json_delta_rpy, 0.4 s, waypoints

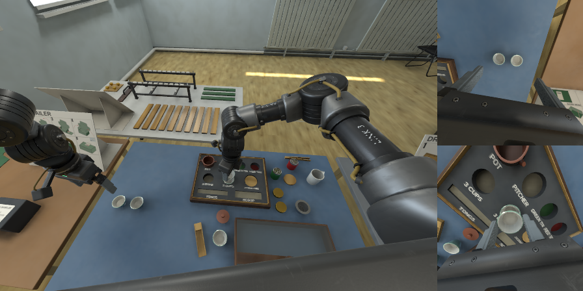R 478 -94 87, 0 0 -100, 81 -59 0, 53. L 400 359 223, 0 0 -100, 31 95 0, 110. Base. Camera 128 -8 692, 65 -7 -76, -11 -99 0

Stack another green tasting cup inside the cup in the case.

{"right": {"position": {"x": -1.2, "y": -1.1, "z": -15.0}, "grip": 0.44}, "left": {"position": {"x": -0.2, "y": -0.3, "z": 0.2}}, "base": {"forward": 0.2, "left": 0.0, "turn_left": 0.0}}
